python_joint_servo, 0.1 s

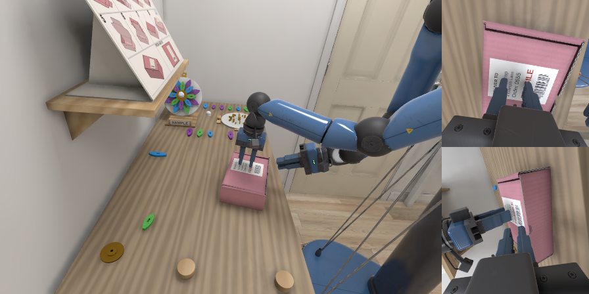R joints -47 -12 104 -57 -56 159, 474 -23 113, 90 -5 -43, -43 3 -90, 11. L joints -26 35 60 -1 -92 -68, 593 -31 92, 5 -1 -100, -100 7 -5, 28. Torso joints 716. Base. Camera 594 670 576, 12 -84 -53, -98 -18 7
right.servo_j([-0.819, -0.207, 1.807, -1.002, -0.971, 2.774])
right.gripper.move(0.011)
left.servo_j([-0.455, 0.611, 1.050, -0.017, -1.612, -1.183])
left.gripper.move(0.028)
torso.move(0.716)
base.move(0.000, 0.000, 0.000)

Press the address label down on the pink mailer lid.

right.servo_j([-0.868, -0.237, 1.866, -1.011, -1.029, 2.776])
right.gripper.move(0.029)
left.servo_j([-0.468, 0.550, 1.139, -0.018, -1.641, -1.171])
